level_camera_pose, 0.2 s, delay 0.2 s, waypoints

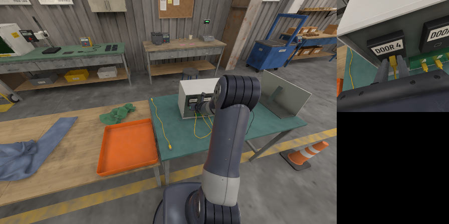R 194 574 653, -10 58 81, 99 -2 13, 23. Base. Head 0 45. Camera 760, 0 70 71, 100 0 0
R548644413490558581599498513023 B500500500 E500500

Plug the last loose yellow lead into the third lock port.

R549643413490558581599499513027 B500501500 E505499
